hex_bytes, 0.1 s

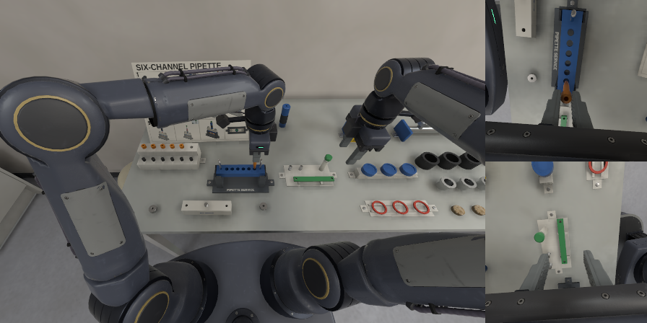R 293 429 328, 0 100 1, 1 1 -100, 50. L 39 455 336, 0 100 -1, -1 1 100, 15. Base. Head -6 55. Camera 1406, 0 82 57, 100 0 0

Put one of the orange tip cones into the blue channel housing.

8008008008008008008BD7FB7FF818800800800E58800800800800800
